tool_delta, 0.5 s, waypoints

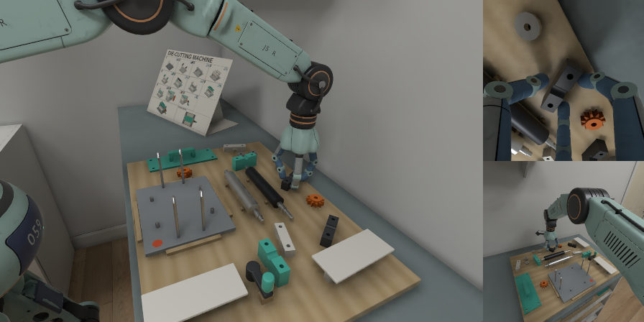R 147 358 554, 0 100 1, 79 0 -61, 43, tips 0 -30 146, 25 15 147, -25 15 147. Base. Camera 1237, 1 49 87, 100 -3 0

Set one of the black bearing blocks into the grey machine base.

R500500500500500500485t500510501i495496500m505496500 B500500500
